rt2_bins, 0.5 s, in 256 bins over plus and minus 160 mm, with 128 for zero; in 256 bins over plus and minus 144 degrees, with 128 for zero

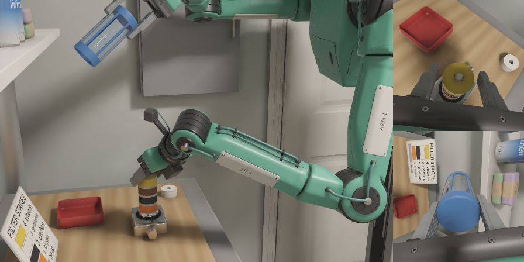R 631 270 1349, 68 37 -64, 56 31 77, 56. L 599 217 990, 52 -51 -68, -70 -72 1, 60. Camera 470 1197 1387, 1 -96 -28, -100 -1 -1

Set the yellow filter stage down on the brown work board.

0 128 128 128 128 128 128 148 128 128 143 128 128 128 163
